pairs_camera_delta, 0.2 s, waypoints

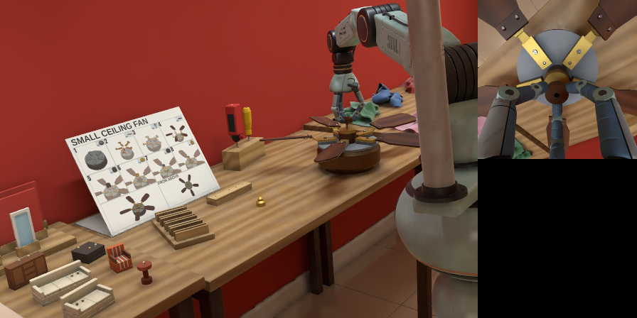R 352 -135 1880, 12 95 27, -94 2 33, 32, tips 0 -25 145, 20 12 145, -20 12 145. Base. Camera 617, -11 -95 -29

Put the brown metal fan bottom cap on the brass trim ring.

position x=+0 y=+3 z=+1 grip=-14 thumb thumb_x=+0 thumb_y=+7 thumb_z=-2 index index_x=-9 index_y=-5 index_z=-4 middle middle_x=+9 middle_y=-5 middle_z=-4
